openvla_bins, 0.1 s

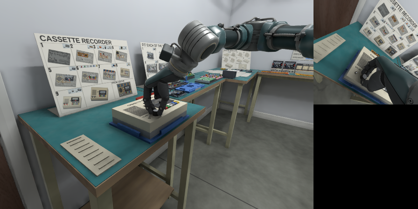R -2 18 467, -3 94 33, -80 -22 56, 11, tips 15 33 124, 24 59 125, 6 59 125, -10 41 58, -21 41 53. Base. Camera 253, 3 -94 -34

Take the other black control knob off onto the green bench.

128 126 127 128 128 128 1 128 128 128 128 128 128 128 128 128 128 128 128 128 128 127 128 128 128
